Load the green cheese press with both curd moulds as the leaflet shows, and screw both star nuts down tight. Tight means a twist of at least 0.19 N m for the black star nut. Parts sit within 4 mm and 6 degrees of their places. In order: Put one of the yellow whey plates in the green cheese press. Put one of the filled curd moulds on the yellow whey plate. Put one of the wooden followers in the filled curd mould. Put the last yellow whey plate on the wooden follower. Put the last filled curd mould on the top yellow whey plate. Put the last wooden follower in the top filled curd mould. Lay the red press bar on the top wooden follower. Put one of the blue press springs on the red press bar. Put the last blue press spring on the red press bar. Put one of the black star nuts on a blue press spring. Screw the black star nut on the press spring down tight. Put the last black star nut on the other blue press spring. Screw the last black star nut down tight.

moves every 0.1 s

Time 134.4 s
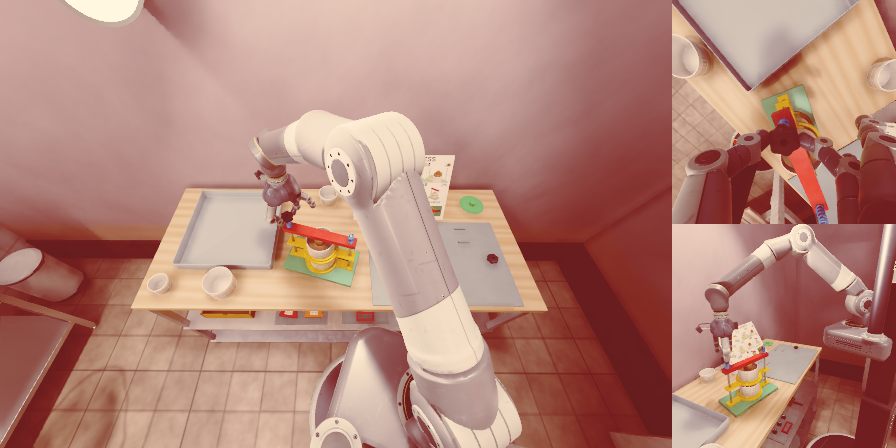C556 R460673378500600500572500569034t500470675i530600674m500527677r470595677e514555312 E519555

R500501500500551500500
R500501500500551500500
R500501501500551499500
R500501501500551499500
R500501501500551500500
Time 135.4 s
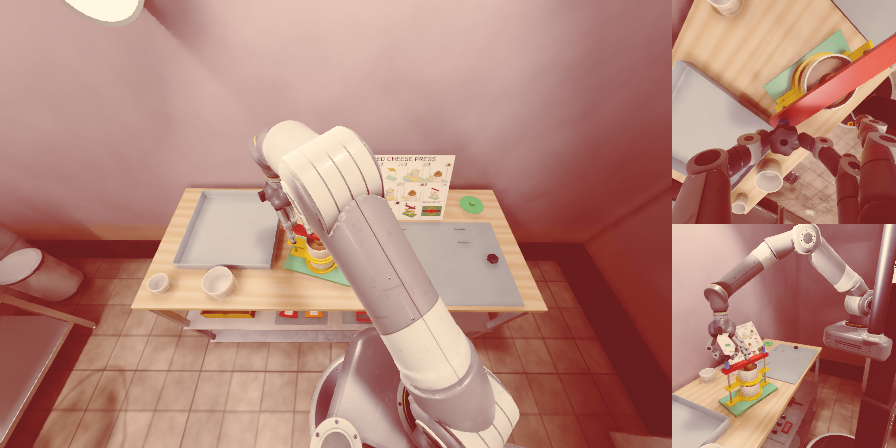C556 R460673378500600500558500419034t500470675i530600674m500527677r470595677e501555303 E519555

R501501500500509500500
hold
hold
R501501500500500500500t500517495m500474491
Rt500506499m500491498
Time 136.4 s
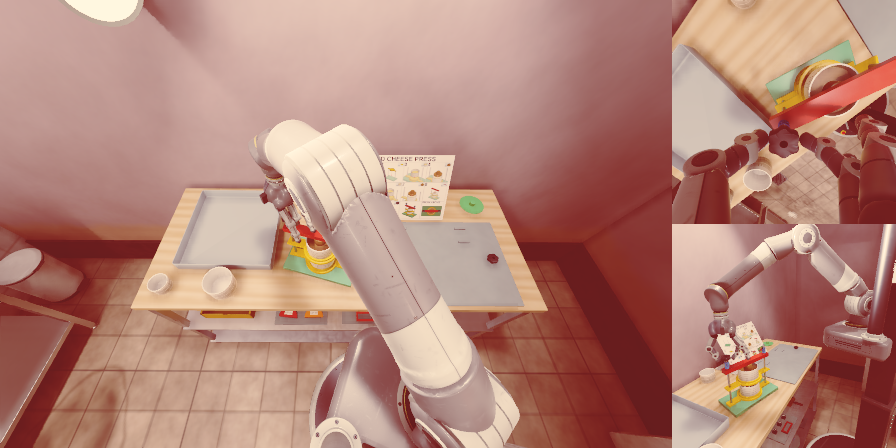C556 R460674378500600500574500433042t500466676i530600674m500532678r470595677e502555304 E519555

R500499500500452500500
R500499500500448500500i500511493r500513493
R500500500500448500500t500499500i500517488m500501500r500517491
R500500500500448501500t500499500i500518487m500501500r500519489
R500499500500447501500i500514489r500515490
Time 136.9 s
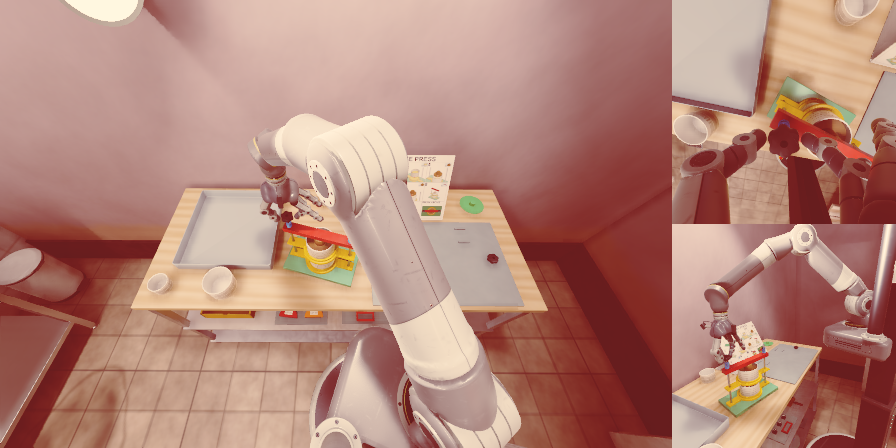C556 R460674378500600500597500526046t500464676i530617663m500534678r470613667e509554308 E519555

R501499500500447500500t500499500i500509493m500501500r500509493
R501500499499448500500i500506496r500506495
R500500499499448500500r500505496e516502512
R500500500500448500500i500501499
R501500500500448501500r500505496
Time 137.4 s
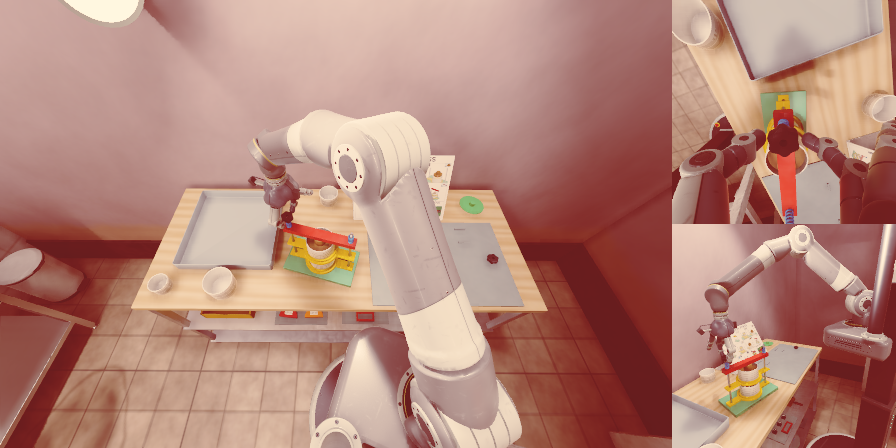C556 R460674378500600500529500596047t500464676i530623659m500534678r470622660e516555313 E519555

R500500499499448501500i500502498r500504496
R500500500500448500500i500504497
R500500500500448500500
R500500500500448500500i500502498r500504496
R501500500500450500500
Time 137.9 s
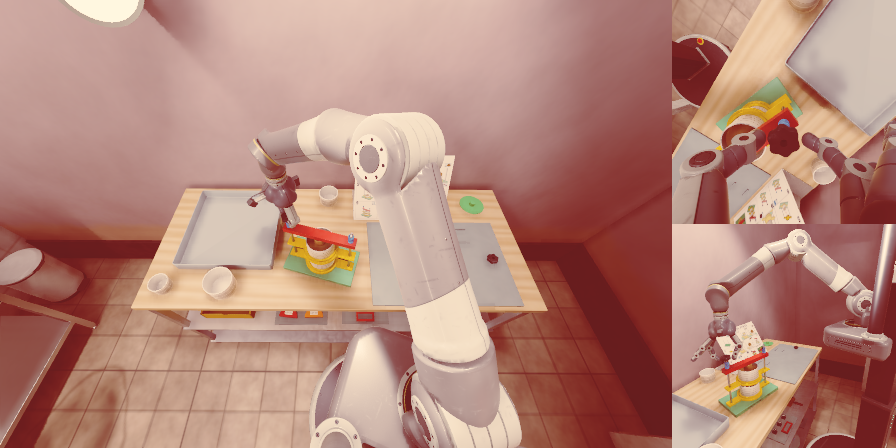C556 R460674378500600500435500576047t500464676i530625657m500534678r470621660e523557318 E519555

R501500500500463500500
R500500500500477500500
R500500500500482500500
R500500500500483500500
R500500500500484500500
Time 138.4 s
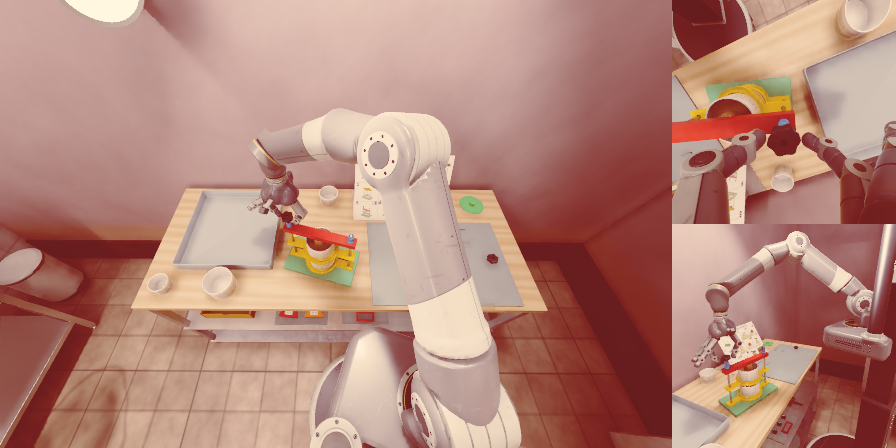C556 R460674378500600500408500540047t500464676i530625657m500534678r470621660e526559320 E519555

R500500500500484500500
R500500499500483500500
R501500500500483500500
R501500500500484500500
R500499500500484500500
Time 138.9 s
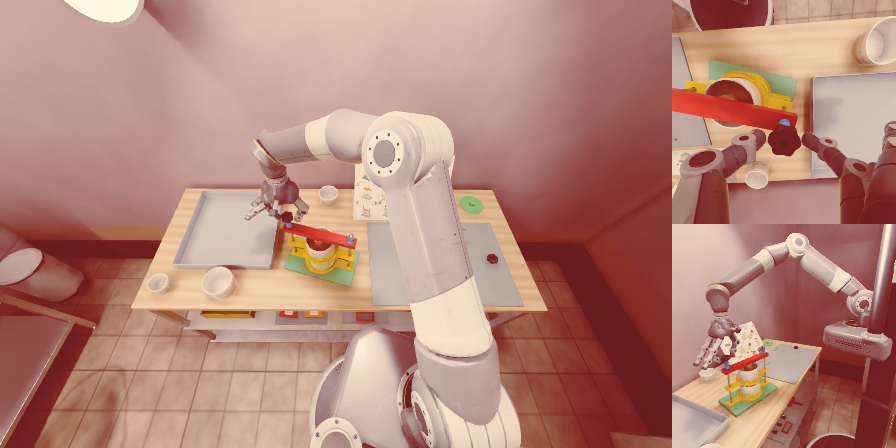C556 R460674378500600500400500509047t500464676i530625657m500534678r470621660e527559321 E519555

R500499500500483500500
R500500500500483500500
R500500500500484500500
R500500500500484500500
R500500500500483500500
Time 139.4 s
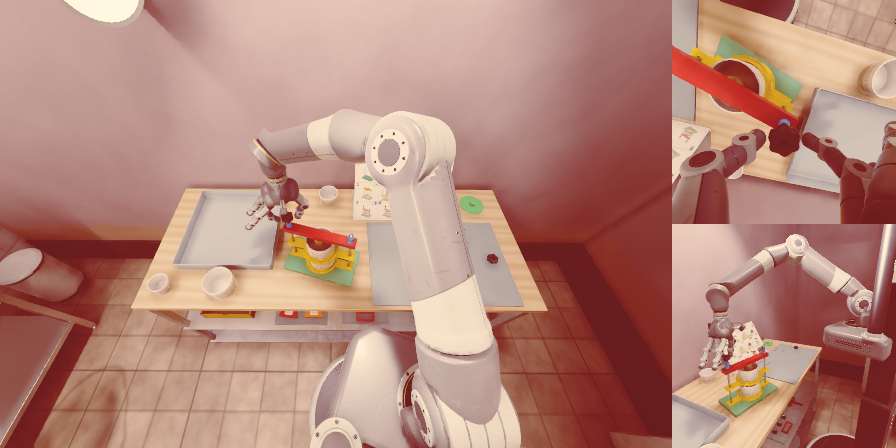C556 R460674378500600500403500476047t500464676i530625657m500534678r470621660e529560323 E519555

R500500499500483500500
R500500499500484500500
R501500500500484500500e505505504
R501500500500476500500
R500500500500462500500
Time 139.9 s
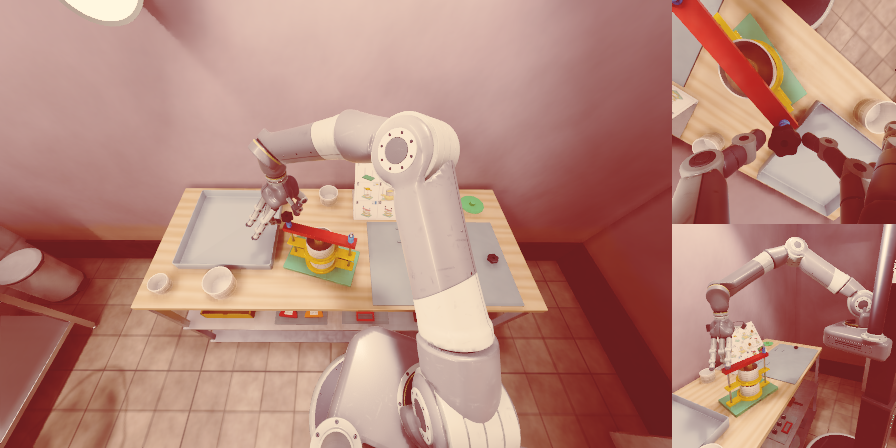C556 R460674378500600500421500439047t500464676i530625657m500534678r470621660e531562324 E519555

R500499500500461500500t500507500m500493500r500503497
R500500500500475500500t500502500m500498500
R500500500500487500500t500509498i500496503m500487497r500501499
R501500500500491500500t500505500i500500499m500496500r500504496
R500500500500491500500i500501499m500501500
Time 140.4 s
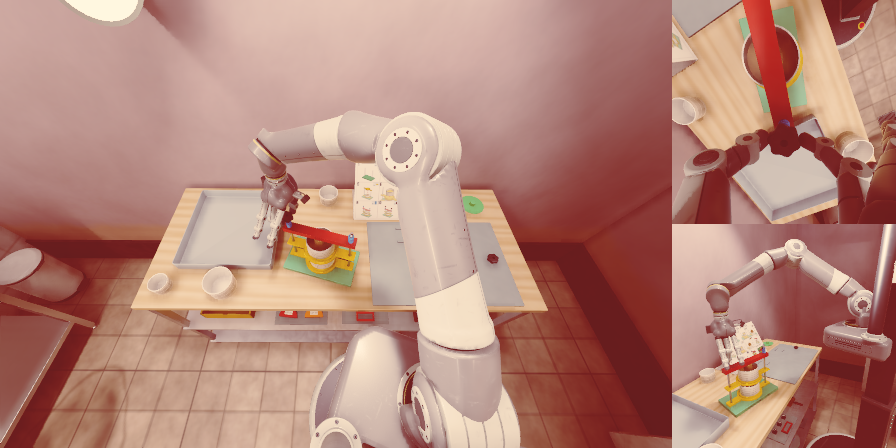C556 R460674378500600500449500414037t500469675i530622659m500529677r470620661e533563326 E519555

R500499500500491500500t500505499i500501500m500491498r500503497
R500500500500492500500t500513495i500497503m500477492r500499500
R500500500500494500500t500521492i500493506m500465486r500496503
R500499500500497500500i500493506r500494504
R500499500500501500500t500522492i500492506m500466486r500496503
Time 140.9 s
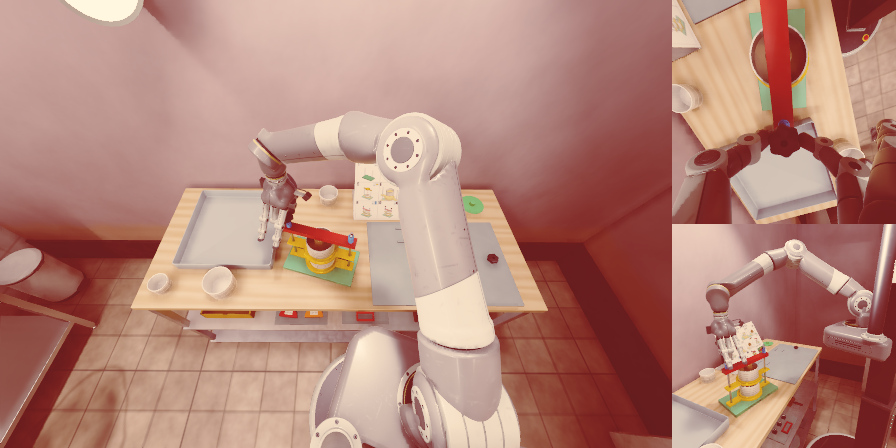C556 R460674378500600500460500408034t500470675i530619662m500528677r470612667e534564326 E519555

R500499500500508500500i500492506r500498502
R500499500500518500500i500492506r500499500
R500499500500523500500i500492505
R500499500500521500500i500492505r500498501
R500499500500518500500i500492505r500494503
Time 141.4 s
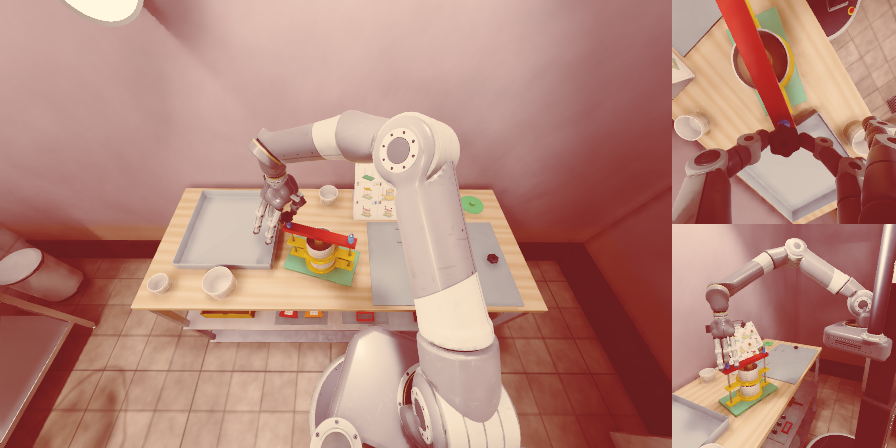C556 R460674378500600499432499427034t500470675i530606671m500528677r470607670e532563325 E519555

R500499500500517500500i500492504r500493504
R500499500501516500500
R500499500501516500500i500496502r500494503
R500499500500520500500i500495502e499499500
R500499500500532500500
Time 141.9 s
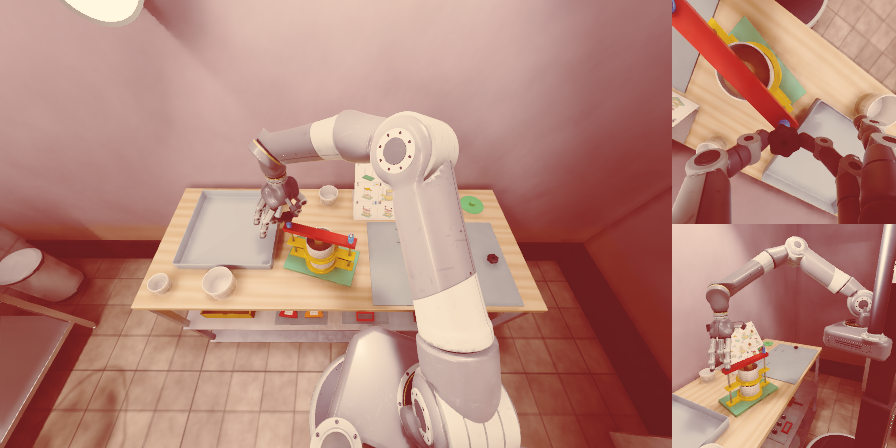C556 R460674378500600500413500451034t500470675i530598675m500528677r470598675e531562324 E519555

R500499500500544500500r500497501
R500499500500549500500
R500499500500551500500
R500499500500551500500
R500499500500552500500
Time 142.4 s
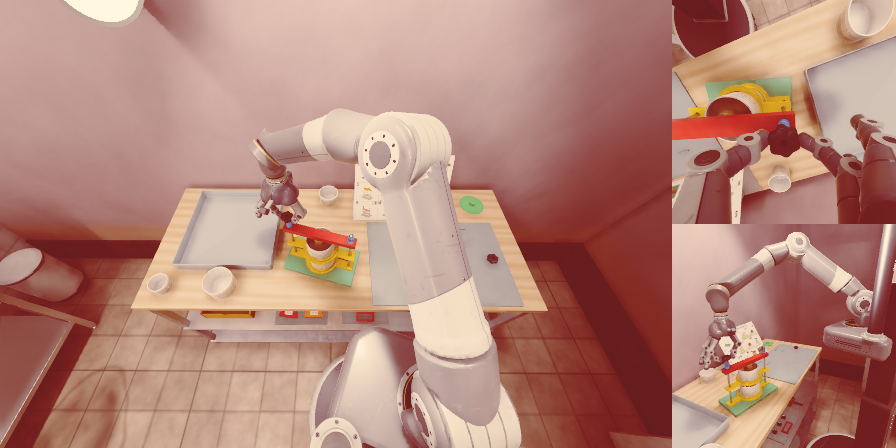C556 R460674378500600500408500539034t500470675i530595676m500527677r470595676e526559320 E519555

R501499500500552500500
R500499500500552500500
R500499500500553500500
R501499500500553500500
R501499500499552500500e491498494
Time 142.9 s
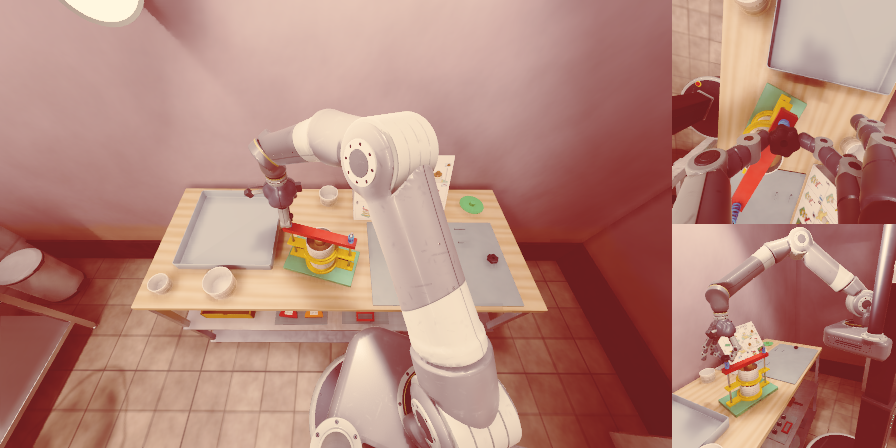C556 R460674378500600500494500600034t500470675i530595676m500528677r470595676e520556316 E519555

R500499500500552500500
R500499500500552499500
R501499500500553500500
R501500500500553500500
R501499500500552500500
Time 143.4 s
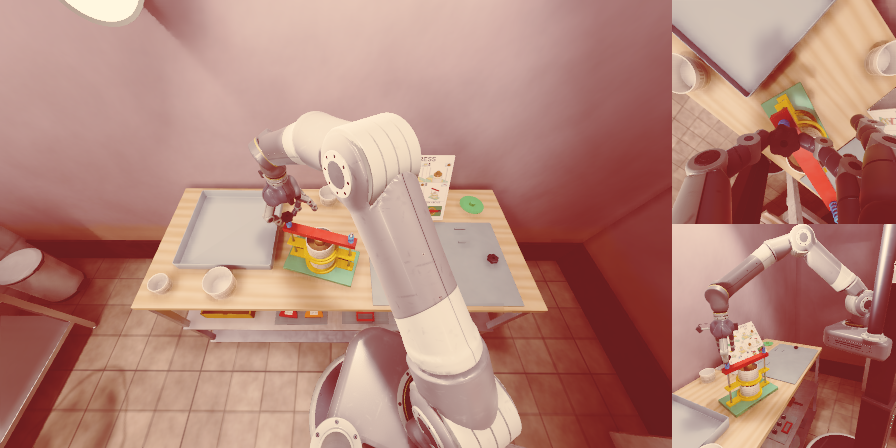C556 R460674378500600500582500558034t500470675i530595676m500527677r470595676e513555311 E519555

R500499500500552500500
R500500500500552500500
R500499500500552500500e489500493
R500499500500552500500
R500500500500552500500
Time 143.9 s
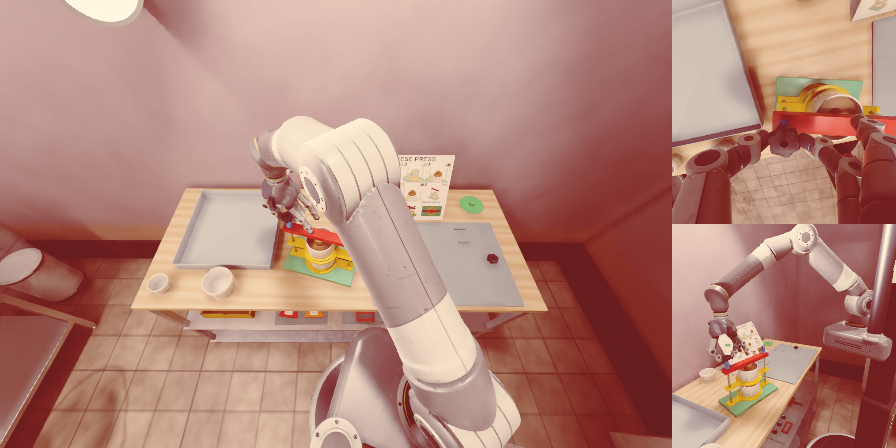C556 R460674378500600500593500462034t500470675i530595676m500528677r470595676e506555307 E519555

R500499500500551499500
R500499500500543499500
R500500500500532500500
R501499500500519500500
R501499500500509500500
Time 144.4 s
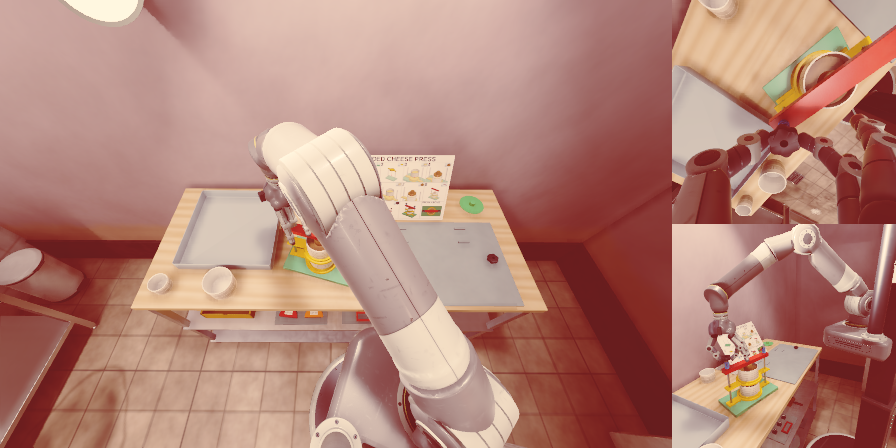C556 R460674378500600499553499415034t500470675i530595676m500528677r470595676e500556303 E519555

R500499500501504500500
hold
hold
R500500500500500500500t500517494m500473490r500499500
Rt500507498m500489497
R500499500500498500500t500499500m500501500r500501500
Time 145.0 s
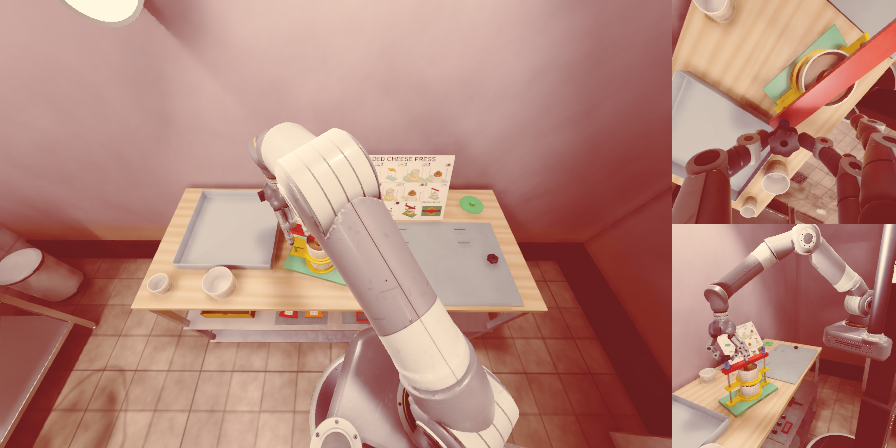C556 R460674378500600500552500414035t500470675i530595676m500528677r470594676e500555303 E519555

R500499500500494500500t500498500m500502500r500501500
R501500500500485500500t500497500m500502500
R501500500500475500500t500496500m500503500
R501500500500462500500
R500500500500452501500
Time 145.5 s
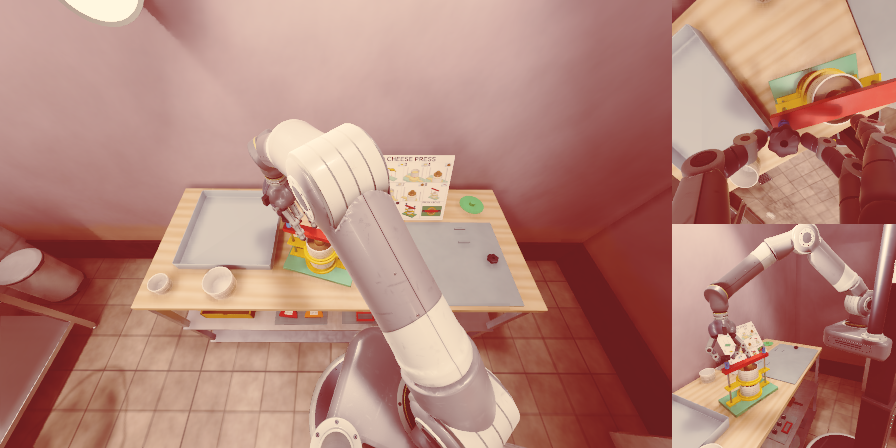C556 R460674378500600500586500449044t500465675i530595676m500533678r470596676e503555304 E519555

R500500500500448501500i500512494m500501500r500512494
R501500499500447500500t500499500i500520489m500501500r500517491e517499512
R501500499500447500500t500498500i500520488m500501500r500517490
R500499500499448500500i500516489m500501500r500514490
R500499500499448500500i500512491r500511492
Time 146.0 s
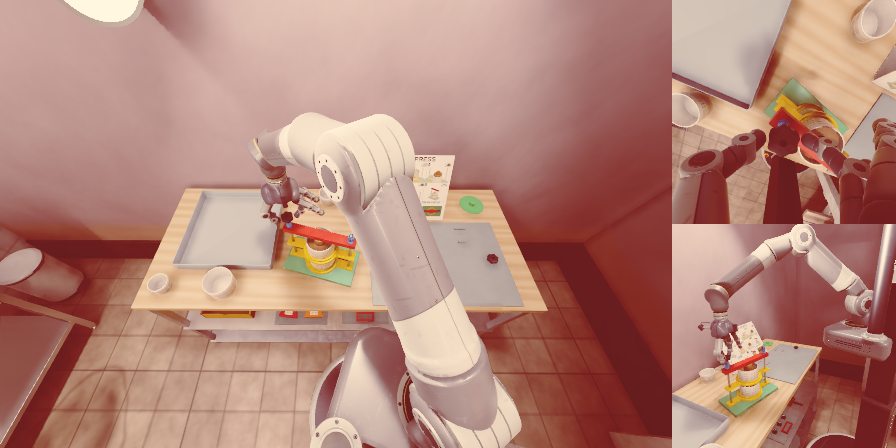C556 R460674378500600500589500546047t500464675i530618663m500534678r470616664e511555310 E519555

R500500500500448500500i500508493r500510492
R501500500500447501500i500505496m500501500r500507494
R501500500500447501500
R500500500500448500500
R500500499500448500500r500503497
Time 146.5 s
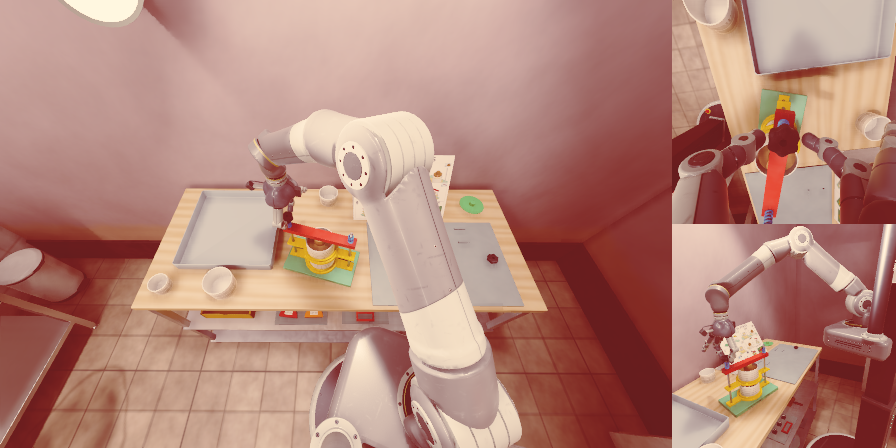C556 R460674378500600500508500600048t500463675i530625657m500535678r470622660e518556314 E519555

R500500500500448500500
R501500500500448500500
R501500500499448500500
R500500500499447500500
R500500500500447500500
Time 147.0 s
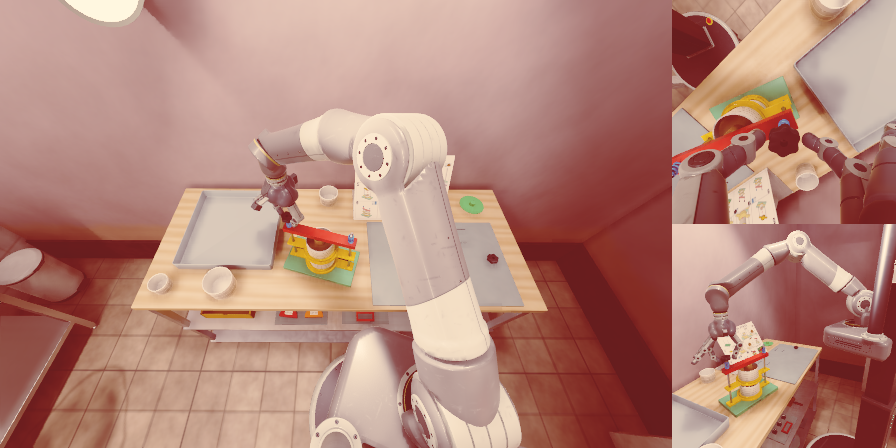C556 R460674378500600500420500559048t500463675i530625657m500535678r470622659e524558319 E519555

R500499500500448500500
R500500499500449500500e512507509
R500500500500450500500
R501500500500450500500
R500500500500450500500
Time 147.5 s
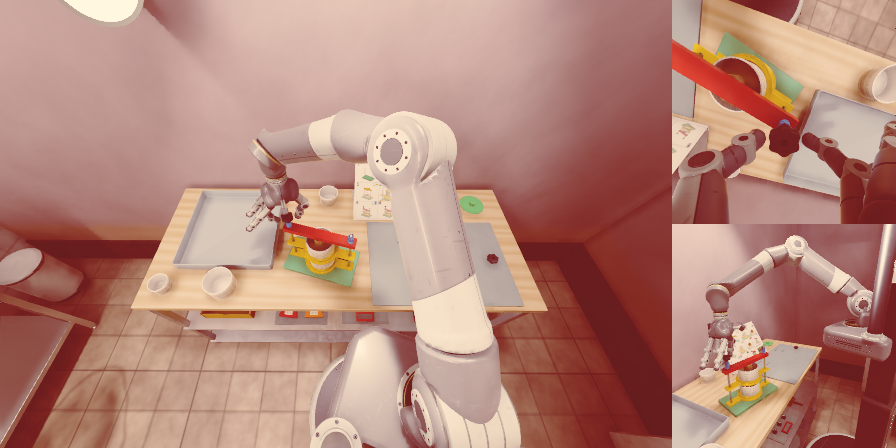C556 R460674378500600500406500466048t500463675i530625657m500535678r470622659e530561323 E519555

R500500500500450500500
R500500500500450500500t500501501m500499501r500502498
R500500500500457500500t500509501m500491501
R500500500500467500500t500508500m500492500
R500500500500479500500t500507498i500498501m500489497r500501499
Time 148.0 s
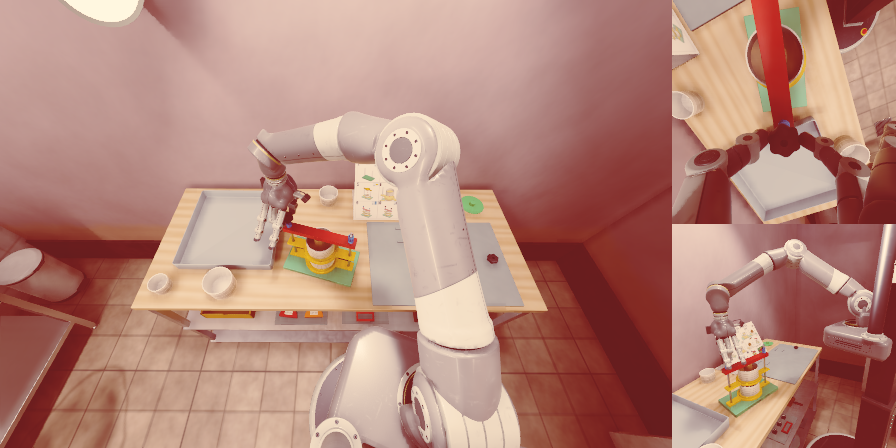C556 R460674378500600500458500409037t500469676i530625657m500529679r470621660e533564326 E519555

R501500500500489500500t500514495i500495504m500478492r500499501
R501499500500497500500t500522492i500493506m500466486r500495504
R500499500500503500500t500522492i500492506m500466486r500493506
R500499500500512500500t500522492i500492506r500492506
R501499500500522500500i500492506r500493505
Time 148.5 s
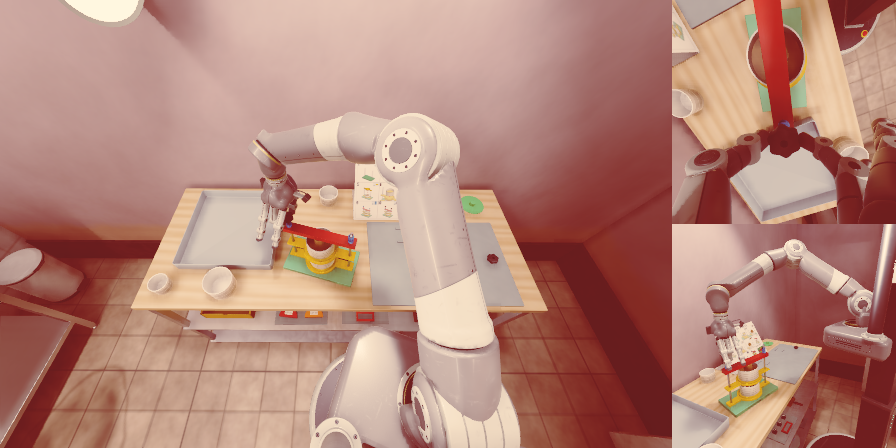C556 R460674378500600500452500412034t500470675i530614665m500528677r470612668e533564326 E519555

R500499500500534500500i500492505r500495504
R500499500500544500500i500492505m500466486e496496496
R500499500500549500500i500492505
R501499500500550500500i500492505r500499500
R500499500500550500500i500492505
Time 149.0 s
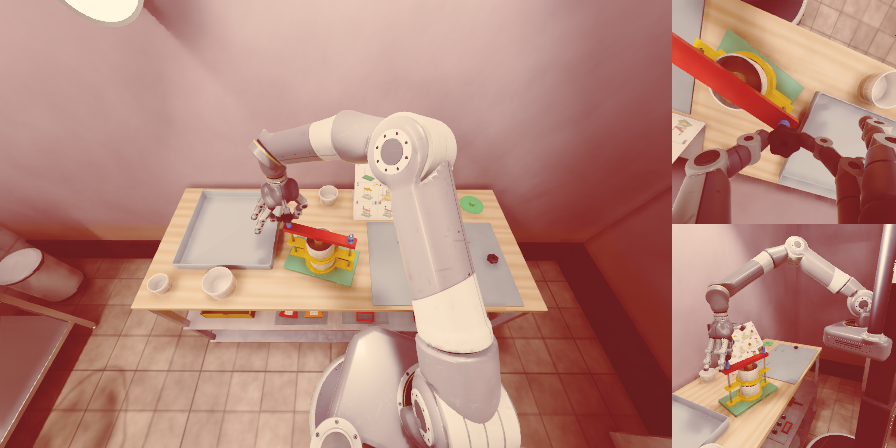C556 R460674378500600499402500480034t500470675i530602673m500527677r470607670e530562324 E519555

R500499500500550499500t500522493i500494503r500498501
R500499500500550499500r500495503
R500499500500551500500r500494503
R501499500501551500500i500498501
R501499500500551500500i500497501r500496502
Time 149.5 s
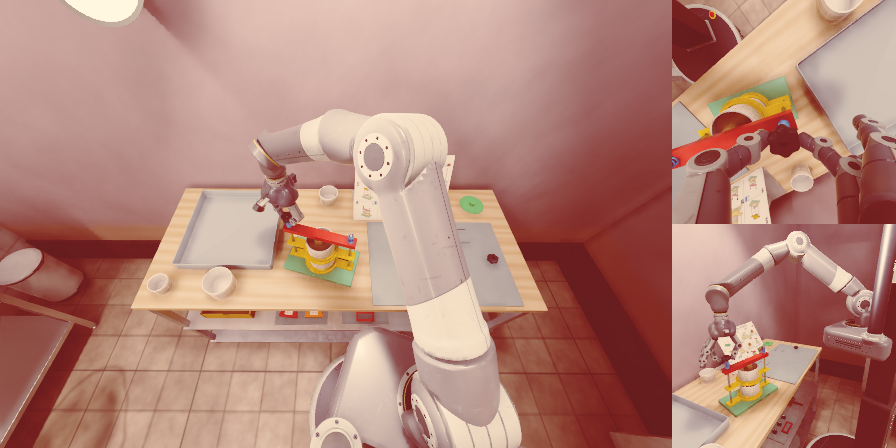C556 R460674378500600500428500570034t500470675i530597676m500527677r470601674e524558319 E519555

R501499500500552500500t500522492r500496502e492496494
R500499500500553500500
R500499500500553500500
R500499500500553499500r500497501
R500499500500553499500
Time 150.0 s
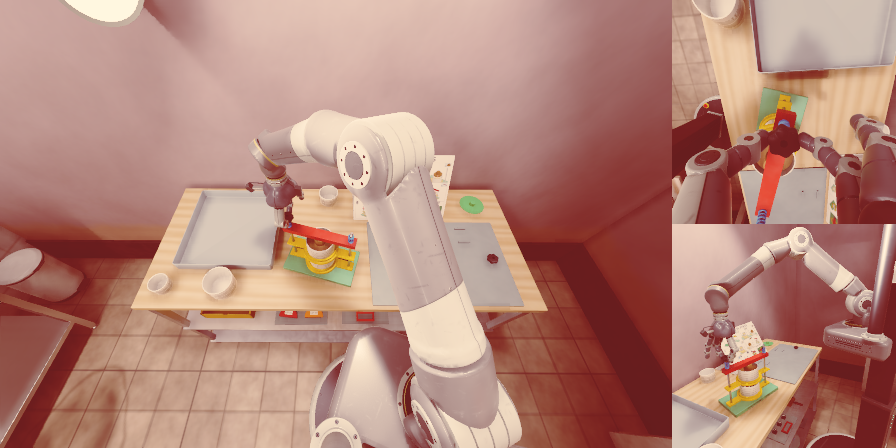C556 R460674378500600500521500598034t500470675i530595676m500527677r470596676e518556315 E519555

R500499500500552500500
R501499500500552500500
R500499500500553500500
R500499500501553500500
R500499500501552500500
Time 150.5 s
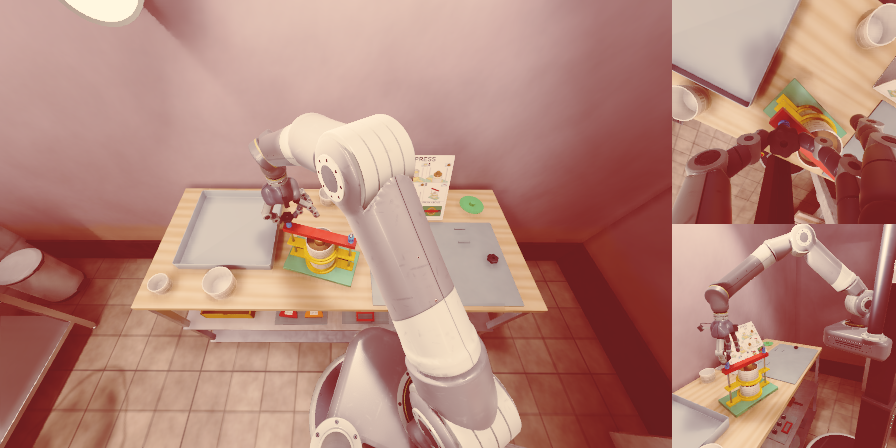C556 R460674378500600500594500534034t500470675i530595676m500527677r470595676e511555310 E519555

R500499500500552500500e489499493
R500499500500553500500
R500499500500553500500
R500499500500553499500
R500499500500549499500
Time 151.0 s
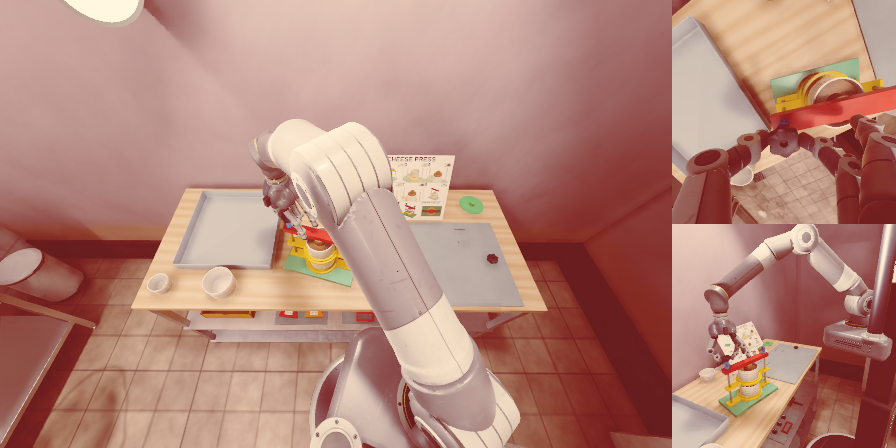C556 R460675378500600500579500438034t500470675i530595676m500528678r470595676e504555305 E519555

R500499500500538500500
R501499500500527500500
R501499500500515500500
R501499500500506500500
R501499500500502500500
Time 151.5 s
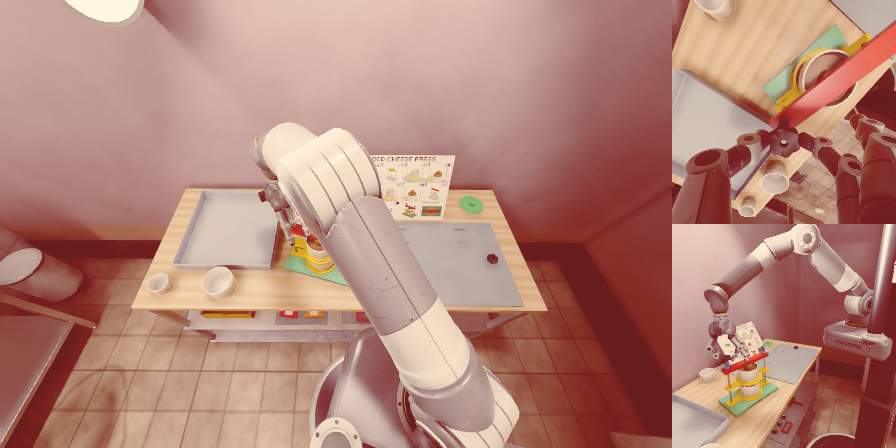C556 R460675378500600499552500414034t500470675i530595676m500527678r470595676e500556303 E519555

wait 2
Rt500514496m500479493
Rt500502499m500496499
R500499500500498500500t500499500m500501500
R500499500500494500500t500497500m500502500
R501499500500485500500t500497500m500503500
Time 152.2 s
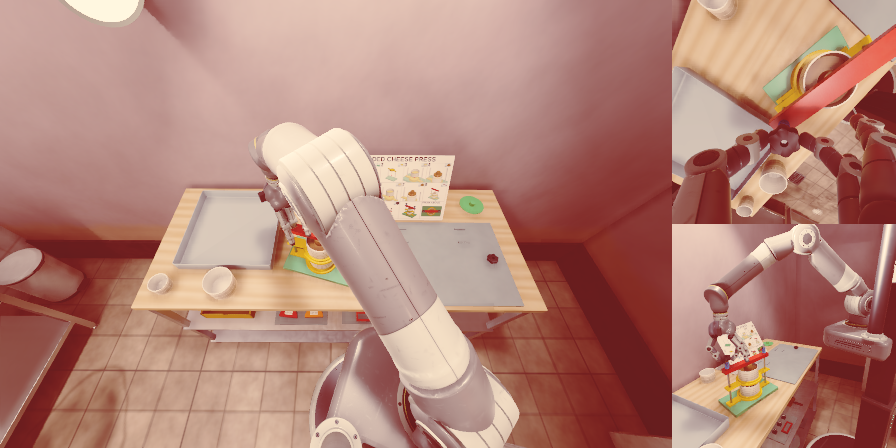C556 R460675378500600499555499417038t500468675i530595676m500530678r470595676e500556303 E519555

R501500500500475500500t500495500i500506497m500504500r500505497
R500500500500462500500t500495500i500516491m500504500r500516491
R500500499500452501500t500497500i500520488r500517491e516498510
R500500500500448501500i500520488r500516490
R501500500500447500500i500515489r500514490
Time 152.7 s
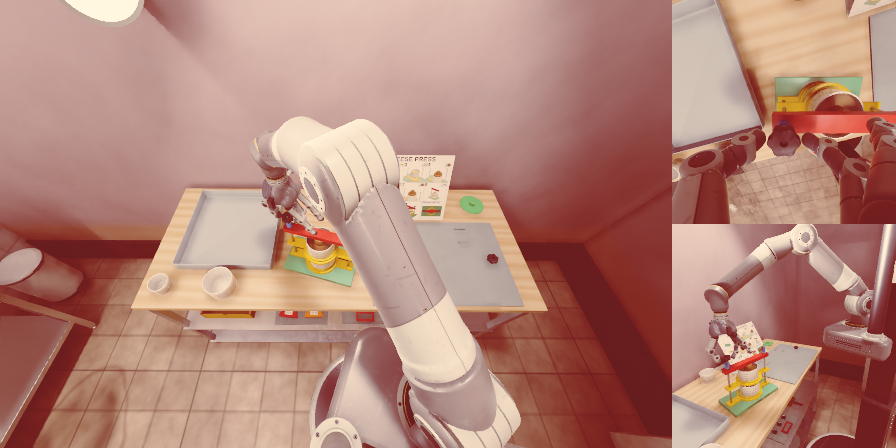C556 R460674378500600500597500477048t500463675i530614665m500535678r470612667e507555307 E519555

R500500499500446500500i500510492r500511491
R500500499500447500500r500508493
R501499500500447500500i500503497r500504496
R501500500499447501500r500503498
R500500500499447501500i500501499
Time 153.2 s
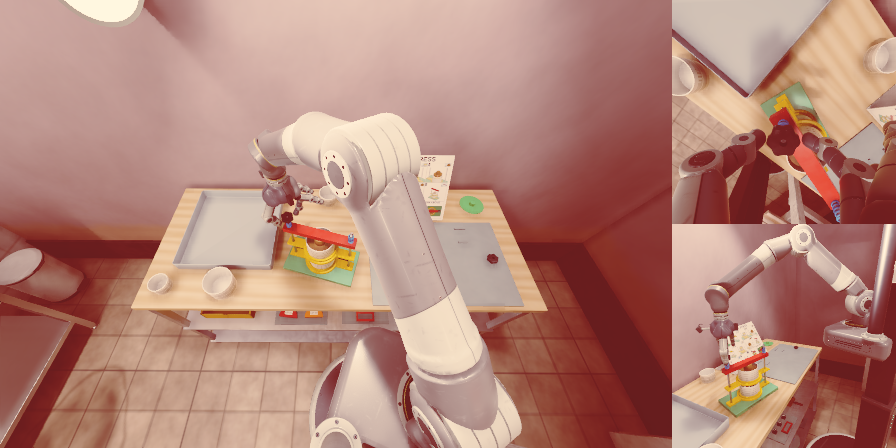C556 R460674378500600500577500564048t500463675i530623658m500535678r470623658e514555312 E519555

R500500500500447500500
R500500500500447500500
R500500499500447500500e515504511
R500499500500447500500
R501499500500450500500
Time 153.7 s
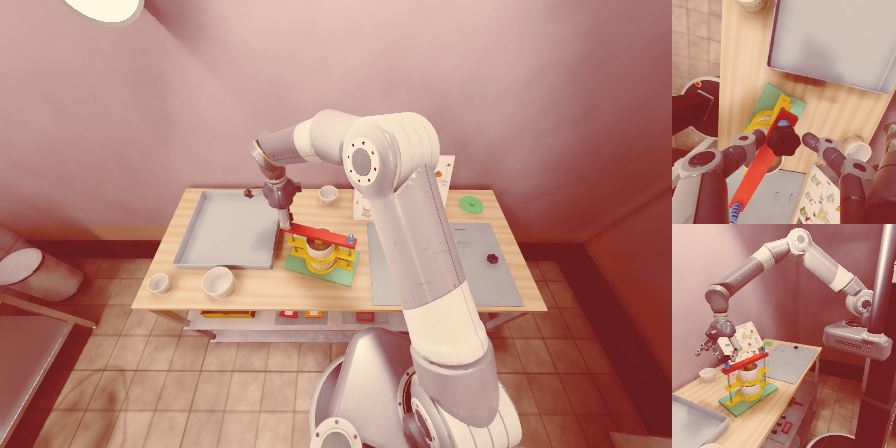C556 R460675378500600500475500597048t500463675i530624657m500535678r470625657e521557317 E519555

R500500500499463500500
R500500500499476500500
R500500500500482500500
R500500500500500500500
hold
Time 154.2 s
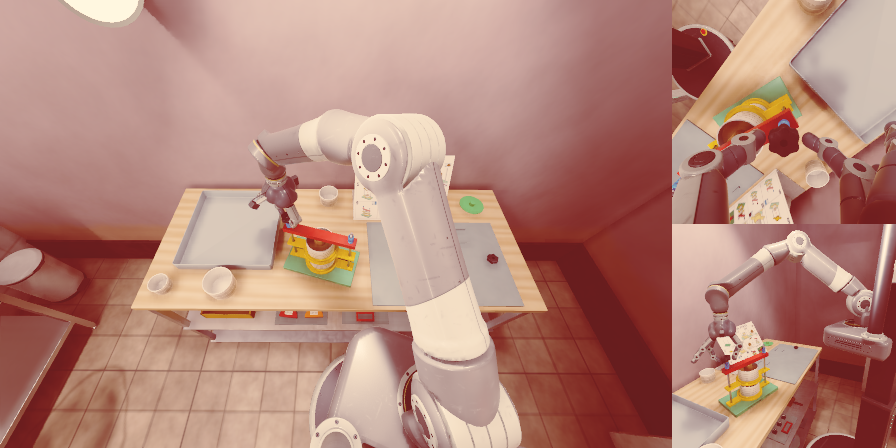C556 R460675378500600500435500576048t500463675i530624657m500535678r470625657e523558319 E519555

hold
hold
hold
hold
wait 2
R501499500500498500500
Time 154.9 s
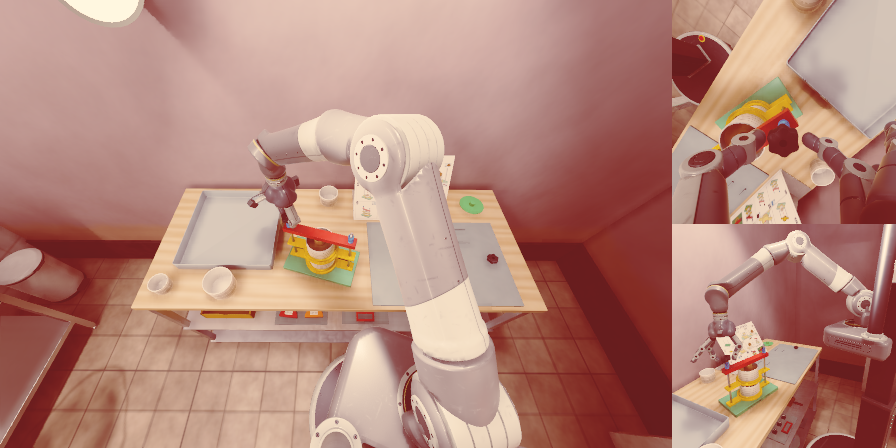C556 R460675378500600500440501580048t500463675i530624657m500535678r470625657e523558319 E519555

R501499500500494500500
R500500500500485500500
R500500499500476500500
R500500500500465500500
R501500500500458500500
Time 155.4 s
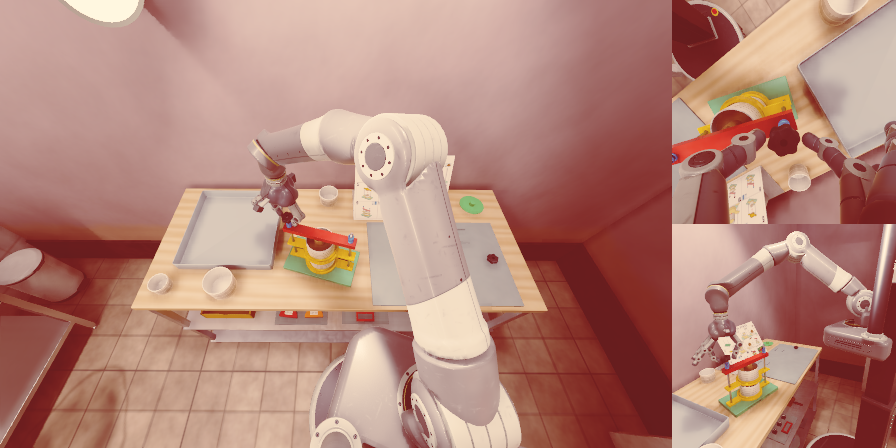C556 R460674378501600500415501553048t500463675i530624657m500535678r470625657e525559320 E519555

R500500500500455500500
R500500500500454500500
R500500500499454500500
R501500500499454500500
R500500500500454501500
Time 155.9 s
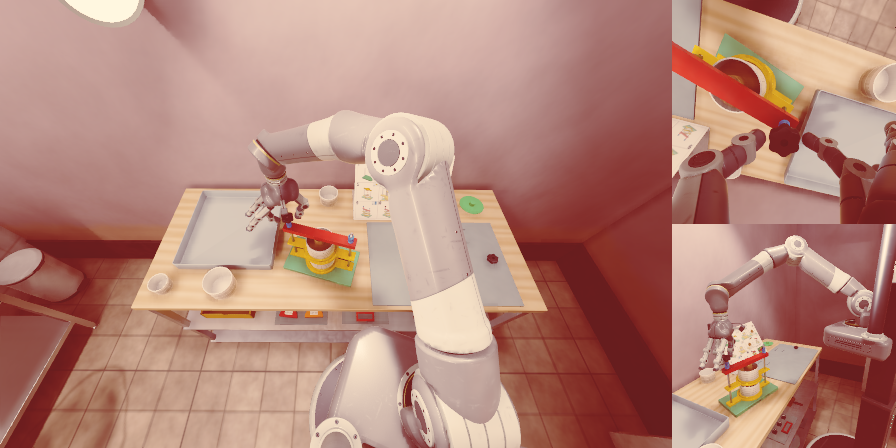C556 R460675378501600499405500468048t500463675i530624657m500535678r470625657e530562324 E519555

R500500500500454500500
R500500500500454500500e509507507
R500500500500456500500t500503500m500496500
R501500500500463500500t500511500m500489500
R500499500500471500500t500505499i500498502m500491498r500499501
